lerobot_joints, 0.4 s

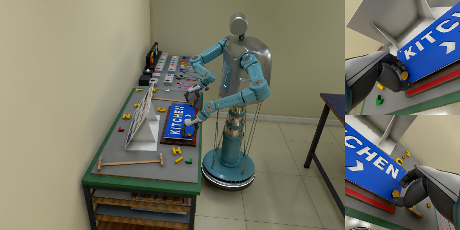R joints 69 -9 -95 95 32 -112 117, 377 86 921, 0 -1 -100, 94 -34 0, 41, tips 15 19 124, 23 74 125, 6 75 125. L joints 54 85 -78 102 53 -29 39, 448 466 895, 2 0 -100, -100 0 -2, 35, tips 15 -22 124, 24 -72 125, 6 -72 125. Torso joints 352. Base. Camera 686 1811 1820, -8 -86 -50, -100 8 2
{"right_j1.pos": 69.0, "right_j2.pos": -8.6, "right_j3.pos": -94.5, "right_j4.pos": 94.6, "right_j5.pos": 31.8, "right_j6.pos": -111.5, "right_j7.pos": 117.0, "right_grip.pos": 42, "right_thumb_x.pos": 15.2, "right_thumb_y.pos": 18.7, "right_thumb_z.pos": 123.9, "right_index_x.pos": 23.5, "right_index_y.pos": 74.1, "right_index_z.pos": 125.0, "right_middle_x.pos": 6.2, "right_middle_y.pos": 74.6, "right_middle_z.pos": 124.9, "left_j1.pos": 54.1, "left_j2.pos": 84.7, "left_j3.pos": -77.9, "left_j4.pos": 102.5, "left_j5.pos": 53.1, "left_j6.pos": -28.6, "left_j7.pos": 39.3, "left_grip.pos": 36, "left_thumb_x.pos": 15.1, "left_thumb_y.pos": -21.8, "left_thumb_z.pos": 124.0, "left_index_x.pos": 23.9, "left_index_y.pos": -72.0, "left_index_z.pos": 125.0, "left_middle_x.pos": 6.0, "left_middle_y.pos": -71.8, "left_middle_z.pos": 124.8, "t1.pos": 352.5, "forward.pos": 0.0, "left.pos": 0.0, "turn_left.pos": 0.0}

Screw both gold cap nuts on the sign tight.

{"right_j1.pos": 69.0, "right_j2.pos": -8.6, "right_j3.pos": -94.5, "right_j4.pos": 94.6, "right_j5.pos": 31.8, "right_j6.pos": -111.5, "right_j7.pos": 117.0, "right_grip.pos": 43, "right_thumb_x.pos": 15.4, "right_thumb_y.pos": 18.8, "right_thumb_z.pos": 123.9, "right_index_x.pos": 23.3, "right_index_y.pos": 74.9, "right_index_z.pos": 124.9, "right_middle_x.pos": 6.3, "right_middle_y.pos": 75.1, "right_middle_z.pos": 124.8, "left_j1.pos": 51.5, "left_j2.pos": 78.6, "left_j3.pos": -73.1, "left_j4.pos": 109.3, "left_j5.pos": 30.5, "left_j6.pos": -59.3, "left_j7.pos": 86.4, "left_grip.pos": 36, "left_thumb_x.pos": 15.0, "left_thumb_y.pos": -22.0, "left_thumb_z.pos": 124.0, "left_index_x.pos": 23.8, "left_index_y.pos": -72.4, "left_index_z.pos": 125.0, "left_middle_x.pos": 5.5, "left_middle_y.pos": -71.9, "left_middle_z.pos": 124.7, "t1.pos": 352.5, "forward.pos": 0.0, "left.pos": 0.0, "turn_left.pos": 0.0}
